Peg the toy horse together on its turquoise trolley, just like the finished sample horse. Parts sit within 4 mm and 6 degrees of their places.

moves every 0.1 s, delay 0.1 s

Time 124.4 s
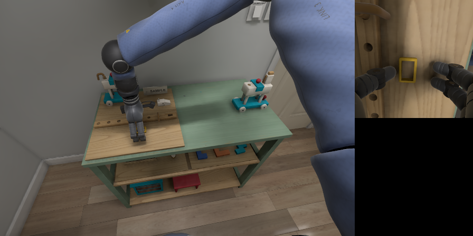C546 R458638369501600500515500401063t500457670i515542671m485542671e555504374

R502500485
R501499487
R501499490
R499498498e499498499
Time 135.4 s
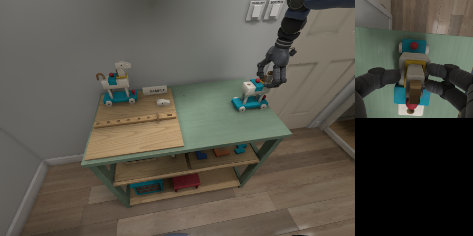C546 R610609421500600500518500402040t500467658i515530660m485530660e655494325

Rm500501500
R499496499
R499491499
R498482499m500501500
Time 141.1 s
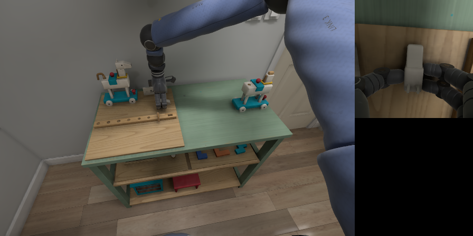C546 R479641419500600500516500401025t500474659i515523661m485522661e569510375

R499499499t500508496i500495497m500497497
R499496499m500496498
R500491499t500507497i500494498m500494498
R505484499t500506498
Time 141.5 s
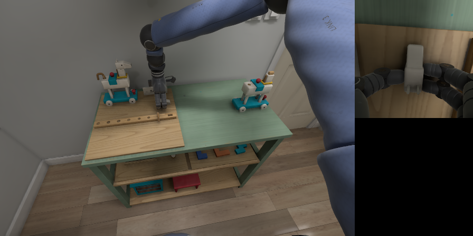C546 R479641419500600500516500401024t500476658i515522660m485522659e569510375

R515478500
R528475500
R541476500e536484489
R548477500e541484487
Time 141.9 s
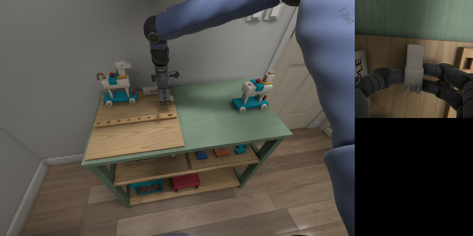C546 R485633419500600500516500401023t500476658i515522660m485521659e576505373

R551478501e542486486
R551478501e541487485
R551478500e540488483
R551477500e539488482
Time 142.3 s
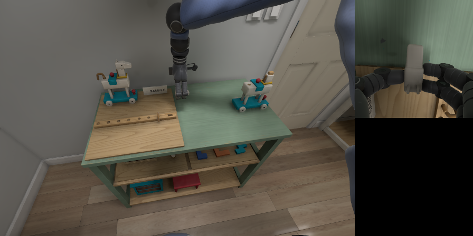C546 R507624419499600500516500401023t500476658i515522660m485521659e594498366

R551477501e537489481
R551477501e537490480
R551477500e535491479
R551477500500499499500e534491478
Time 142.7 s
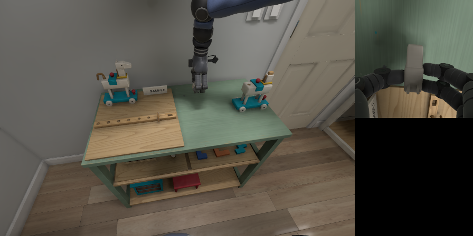C546 R529614420499600500516500401023t500476658i515522660m485521659e611492357

R551478501e532492478
R550477501e531493477
R551477501e528493477
R551477501e527494477
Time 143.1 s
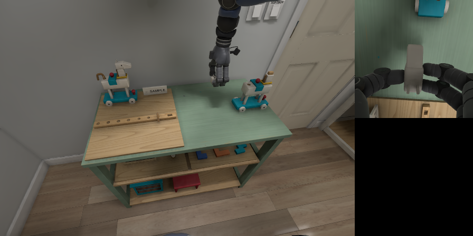C546 R550605420499600500517501401023t500476658i515522660m485521659e626488347

R550477500e525494478
R551478500e523495478
R551477501e522496478
R551477500e520497480
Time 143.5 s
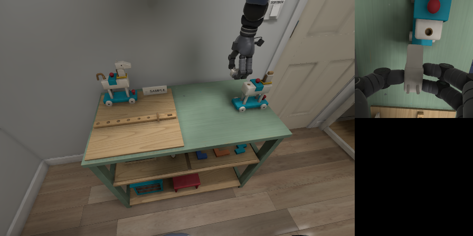C546 R570597421499600500517501401023t500476658i515522660m485521659e638485336

R550477500e518496481
R550478500e516497482
R551479501e514498483
R546486500e512501487
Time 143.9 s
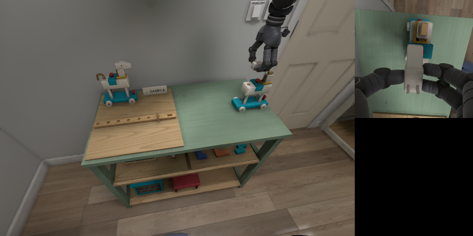C546 R595587421499600500517501401023t500476658i515522660m485521659e647483326

R538499500e511506493
R525508500e508509499
R511512500e504508502
R502508499
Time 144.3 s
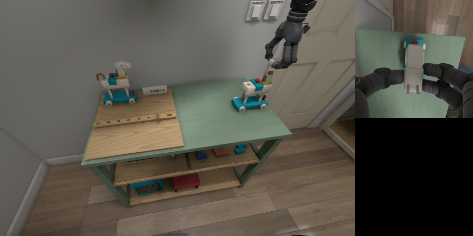C546 R610585422499600500517500401023t500476658i515522660m485521659e652484321

hold
hold
R498498499
hold
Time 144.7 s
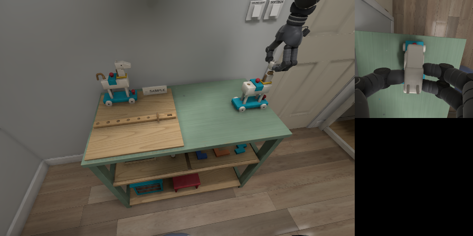C546 R612589422500600500517500401023t500476658i515522660m485521659e653485321

hold
R499502498499500500500
R499505497
R499507498
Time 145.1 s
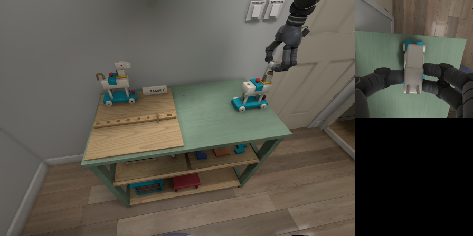C546 R612589422500600500517500401023t500476658i515522660m485521659e652485322

R499507499
R499506499
R499506498
R499506498
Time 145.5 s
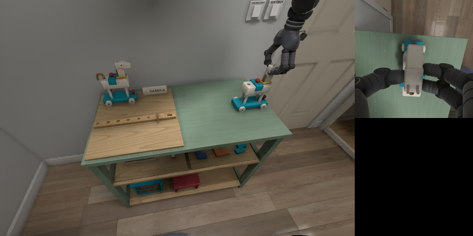C546 R612593422500600499517499401023t500476658i515522660m485521659e653487322

R499505499
R499502499
hold
hold
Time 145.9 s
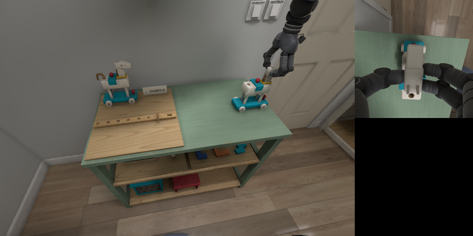C546 R612595421500600499517499401023t500476658i515522660m485521659e653488323

hold
Rt500503499i500497499m500497499
Rt500500501i500499500m500499500
Rt500498500i500501500m500501500
Rt500497500i500503500m500503500
Rt500496500i500504500m500504500
Rt500495501i500507500m500506500
Rt500497500m500505500
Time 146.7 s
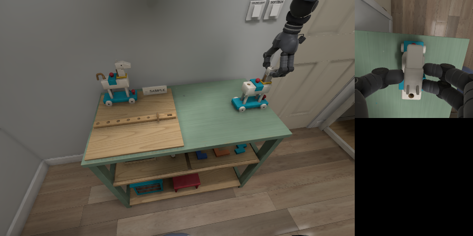C546 R612595421500600499517499401028t500473658i515523660m485523660e654488323

hold
Ri500501500
Rm500501500
R499496499
R499491499
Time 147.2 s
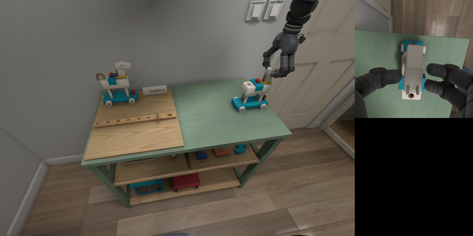C546 R612595421500600499517499401038t500469658i515529660m485529660e654488323

R499481499
R498471499
R489471497500496500500t500505500i500495500m500495500
R474482493499491500500e488488504
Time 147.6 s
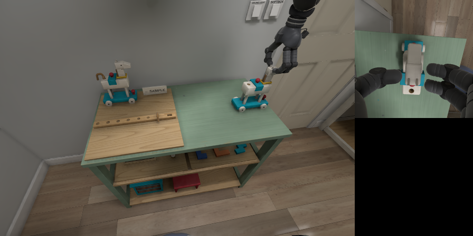C546 R612590421500600499517500401038t500469658i515529660m485529660e653485321

R461496490499486500500i500495500m500495500e487491508
R455507489500483500500t500503500i500496500m500496500e488497511
R454513489500481500500m500498500e489501512
R454514488500481501500t500499500i500499500e488501513
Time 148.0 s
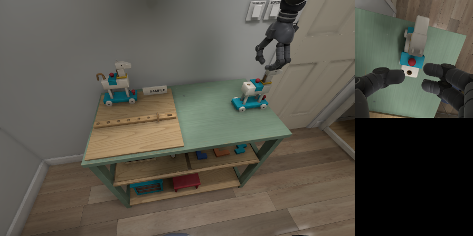C546 R598586418500600499535499406027t500474658i515524660m485524660e648481323

R453513488500481501500t500501499i500497499m500497499
R454512488500481501500t500500499i500499500m500499500
R453513489500481501500t500503499i500497499m500497499
R454514488500481501500t500501501i500501501m500501501e482501517
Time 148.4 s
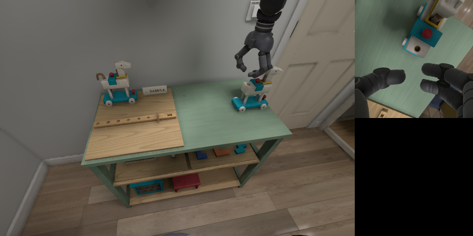C546 R579592414500600499560499420024t500475658i515521660m485521659e642480329

R454513488500481501500e480499517
R454513488500482501500e479501518
R453513488500482501500i500501500e478502519
R454513489500481501500e477503519
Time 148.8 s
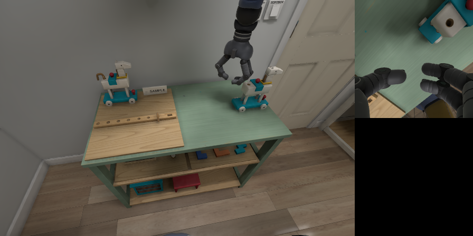C546 R559599409501600499580499439023t500476658i515522660m485522660e633479336

R454513488500481501500e475503519
R454514488500481501500e474503519
R454513488500481501500e472503519
R453513489500482501500e470504519
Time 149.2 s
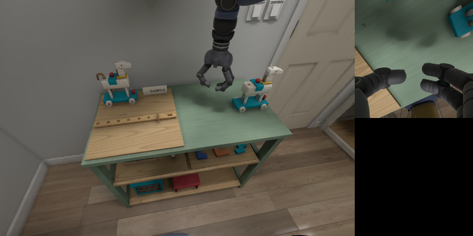C546 R542604405501600499592499461024t500476659i515522660m485522660e621479344

R454514489500482501500e469504519
R454513488501481501500
R455513488501481500500
R454514488500481500500
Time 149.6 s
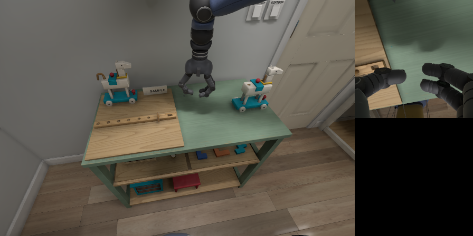C546 R521612400501600499600499491024t500476659i515522660m485522660e607479352

R453513489500482501500
R454513488500482501500e463506514
R454513488500481501500e461505513
R454513488500481501500e460506512
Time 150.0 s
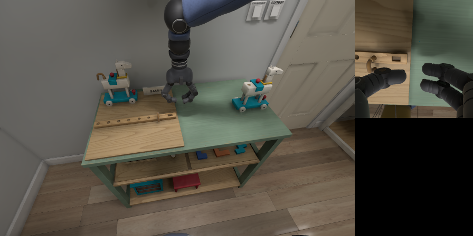C546 R501618396501600499598499519024t500476659i515522660m485522660e590481359

R456513489500482501500
R461512490500484501500
R470508492500488501500
R480505495501492500500
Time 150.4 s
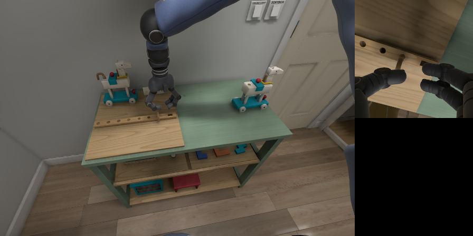C546 R483624391501600499590500544024t500476659i515522660m485522660e573483363

R489502497501496500500
hold
hold
hold
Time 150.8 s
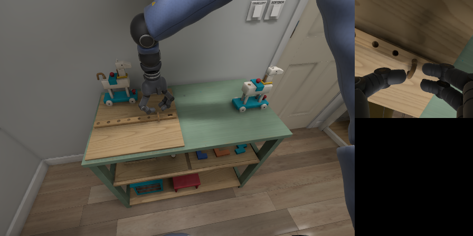C546 R478625390501600500586499551024t500476659i515522660m485522660e568483364

hold
R499502498
R500506498
R501512498500500501500
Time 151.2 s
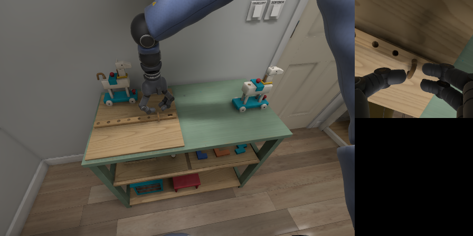C546 R478626390501600500586499550024t500476659i515522660m485522660e568484364

R501516499
R500518499
R499516499
R499512499
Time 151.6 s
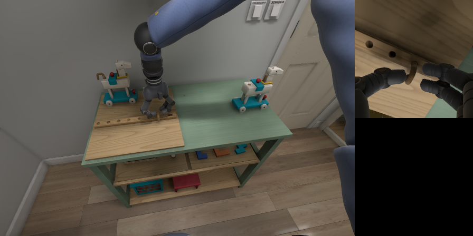C546 R478632390500600500586500550024t500476659i515522660m485522660e568488367

R499508499
hold
hold
Rt500504500i500496500m500496500
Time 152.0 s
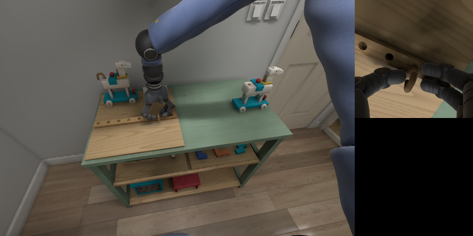C546 R478637390500600500586500550024t500476659i515522660m485522660e568491368

R499499499t500505500i500495500m500495500
Rt500505500i500495500m500495500
Rt500504500i500495500m500495500
Rt500503500i500495500m500495500
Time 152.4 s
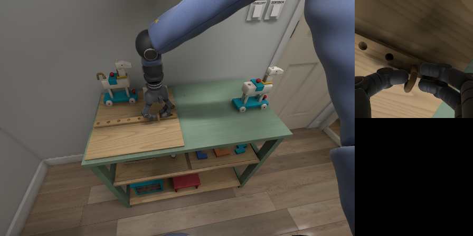C546 R478637390500600500586500550015t500481658i515518660m485518660e568491368

Rt500503500i500495500m500495500
Rt500503500i500495500m500495500
Rt500504500i500499500m500495500
Rt500501500i500501500m500495500
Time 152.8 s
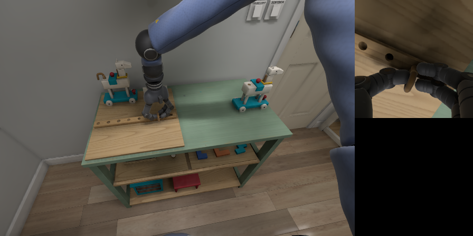C546 R478637390500600500586500550006t500484659i515513661m485512660e568491368

Rt500499499i500499499m500500499
R499498499i500498499
R499494499
R500488499e501492496
